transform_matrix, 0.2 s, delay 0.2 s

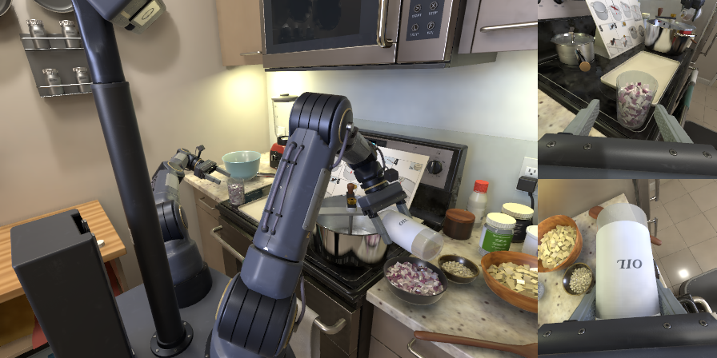R 507 -223 163, -3 -59 -81, -94 29 -17, 70. L 481 580 109, 43 -82 -37, -89 -46 0, 80. Base. Camera -145 -499 585, 59 71 -37, 75 -65 -5
right matrix: -0.337 -0.941 -0.035 0.507 -0.755 0.292 -0.586 -0.223 0.562 -0.171 -0.809 0.163; gripper: 0.070
left matrix: 0.174 -0.888 0.426 0.481 -0.330 -0.460 -0.824 0.580 0.928 0.003 -0.373 0.109; gripper: 0.080
base: 0.000 0.000 0.000

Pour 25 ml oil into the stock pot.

right matrix: -0.336 -0.941 -0.035 0.507 -0.749 0.290 -0.596 -0.223 0.571 -0.174 -0.803 0.164; gripper: 0.060
